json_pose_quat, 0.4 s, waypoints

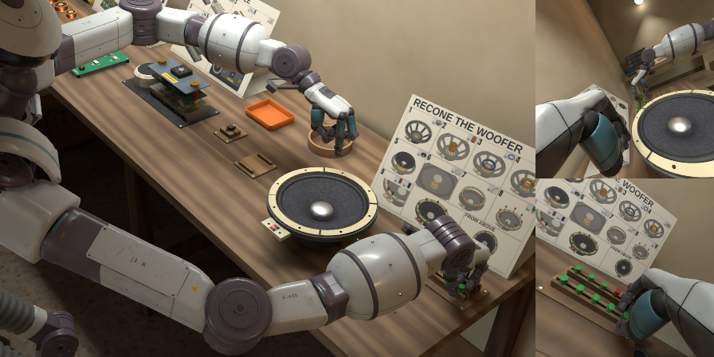R 996 -366 45, 6 3 -100, 93 36 7, 18, tips 22 39 154, 34 77 154, 9 77 155. L 857 43 166, 11 -32 -94, -57 75 -33, 0, tips 29 -55 100, 26 -60 154, 8 -55 93. Base. Camera 215 -1285 1172, 26 75 -60, 95 -30 3
{"right": {"position": [0.996, -0.366, 0.045], "rotation": [0.018, 0.567, 0.823, 0.028], "gripper": 0.018, "thumb": [0.022, 0.039, 0.154], "index": [0.034, 0.077, 0.154], "middle": [0.009, 0.077, 0.155]}, "left": {"position": [0.857, 0.043, 0.166], "rotation": [0.003, -0.307, 0.936, -0.174], "gripper": 0.000, "thumb": [0.029, -0.055, 0.100], "index": [0.026, -0.060, 0.154], "middle": [0.008, -0.055, 0.093]}, "base": [0.000, 0.000, 0.000]}

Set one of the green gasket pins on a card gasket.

{"right": {"position": [0.996, -0.365, 0.045], "gripper": 0.007, "thumb": [0.022, 0.045, 0.153], "index": [0.034, 0.073, 0.155], "middle": [0.009, 0.071, 0.155]}, "left": {"thumb": [0.030, -0.055, 0.100], "index": [0.025, -0.059, 0.153], "middle": [0.008, -0.054, 0.093]}}
